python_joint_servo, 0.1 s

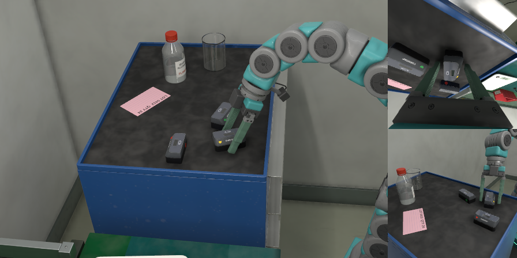R joints -5 -3 1 20 14 30 -37, 438 115 868, 30 30 -91, -70 71 0, 62. Torso joints 196. Camera -107 965 1686, 48 -63 -61, -82 -56 -7
arm.servo_j([-0.090, -0.045, 0.016, 0.342, 0.241, 0.523, -0.651])
arm.gripper.move(0.062)
torso.move(0.196)

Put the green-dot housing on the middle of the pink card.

arm.servo_j([-0.088, -0.041, 0.015, 0.328, 0.243, 0.537, -0.642])
arm.gripper.move(0.069)
